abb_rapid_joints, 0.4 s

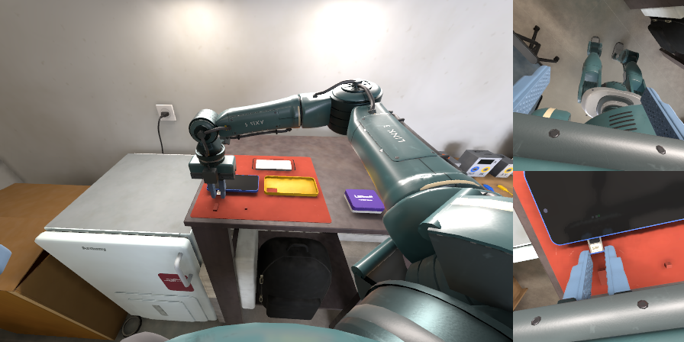R joints 101 33 -106 93 -82 80 -89, 491 -142 22, 1 -1 -100, -54 -84 0, 17. L joints 146 44 -95 121 -38 98 -101, 250 144 278, 0 0 -100, 0 -100 0, 110. Torso joints 480. Base. Head -30 38. Camera 104 -44 399, 68 -40 -61, -51 -86 0
T_ROB_R: MoveAbsJ [101.2,33.0,-105.9,93.3,-81.7,79.9,-89.1], vmax, fine, tool0;
T_ROB_R: g_MoveTo 16.8;
T_ROB_L: MoveAbsJ [146.3,44.3,-95.2,121.4,-37.7,98.0,-100.9], vmax, fine, tool0;
T_ROB_L: g_MoveTo 110.0;
Set_torso [480.0];
Set_base [0.0,0.0,0.0];
Set_head [-30.4,37.5];

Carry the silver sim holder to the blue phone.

T_ROB_R: MoveAbsJ [101.1,33.0,-105.9,93.0,-81.7,79.9,-89.3], vmax, fine, tool0;
T_ROB_R: g_MoveTo 56.8;
Set_base [-0.2,-0.1,0.0];
Set_head [-30.3,37.5];
